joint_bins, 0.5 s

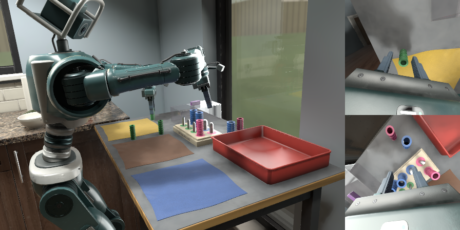R joints 96 19 -89 79 -99 94 -91, 558 -88 136, 20 -13 -97, -50 -86 1, 50. L joints 84 61 -88 111 85 -88 25, 426 273 50, 1 0 -100, -43 -90 -1, 51. Torso joints 416. Base. Camera -12 -1052 406, 37 89 -27, 91 -40 -6

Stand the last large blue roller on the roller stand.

120 143 129 92 130 105 27 138 128 128 128 128 128 128 128 118 128 128 128 128
